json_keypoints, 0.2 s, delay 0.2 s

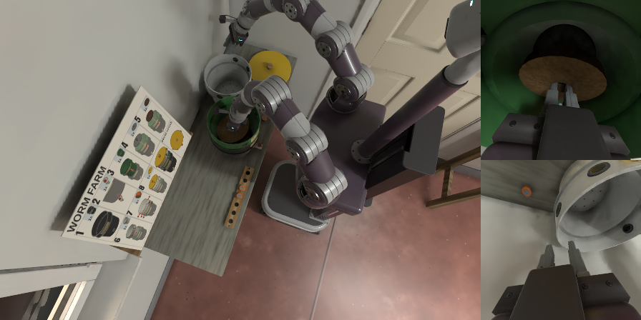R 601 -349 236, 42 25 -87, -51 86 0, 30. L 456 -13 172, 21 0 -98, -2 100 0, 15. Base. Camera 225 455 1310, 12 -28 -95, -94 -35 -2
{"right": {"points": [550.4, -379.4, 340.3, 614.0, -370.8, 235.9, 588.6, -327.7, 235.9]}, "left": {"points": [429.9, -13.0, 289.5, 455.4, 4.7, 172.3, 455.9, -30.6, 172.4]}, "base": [0.0, 0.0, 0.000]}

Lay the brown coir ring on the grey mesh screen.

{"right": {"points": [550.0, -379.2, 340.4, 613.6, -370.6, 236.0, 588.2, -327.5, 236.1]}, "left": {"points": [429.1, -13.3, 243.7, 454.9, 11.4, 126.4, 455.7, -38.6, 126.7]}, "base": [0.2, 0.2, 0.000]}
